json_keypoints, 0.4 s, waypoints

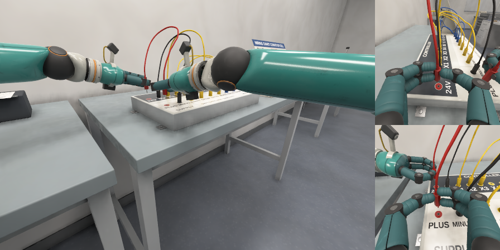R 664 68 904, 74 62 -25, 64 -77 0, 5, tips 0 -13 130, 12 7 130, -12 11 131. L 739 136 906, 65 -71 -27, -74 -68 -2, 6, tips 0 12 129, 12 -10 131, -12 -12 131. Base. Head 0 23. Camera 193 0 982, 92 0 -39, 0 -100 0
{"right": {"points": [575.0, -6.2, 934.2, 656.1, 78.0, 904.3, 672.2, 58.8, 904.4], "thumb": [0.0, -12.9, 130.3], "index": [11.5, 7.1, 130.4], "middle": [-11.5, 11.3, 131.1]}, "left": {"points": [660.3, 221.3, 938.0, 729.1, 127.5, 905.4, 748.4, 145.2, 905.9], "thumb": [0.0, 12.2, 129.3], "index": [11.5, -10.1, 131.1], "middle": [-11.5, -12.2, 131.4]}, "base": [0.0, 0.0, 0.000], "head": [0.001, 0.401]}

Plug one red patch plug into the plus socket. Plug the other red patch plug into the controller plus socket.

{"right": {"points": [569.5, -11.5, 920.4, 652.0, 70.7, 889.8, 664.9, 55.4, 889.8], "thumb": [0.0, 6.6, 115.7], "index": [11.5, -7.6, 120.3], "middle": [-11.5, -6.2, 120.6]}, "left": {"points": [656.8, 218.7, 920.8, 727.8, 126.8, 889.1, 742.6, 140.3, 889.3], "thumb": [0.0, -5.7, 116.0], "index": [11.5, 4.6, 121.6], "middle": [-11.5, 5.5, 120.7]}, "base": [-0.1, 0.1, 0.000]}
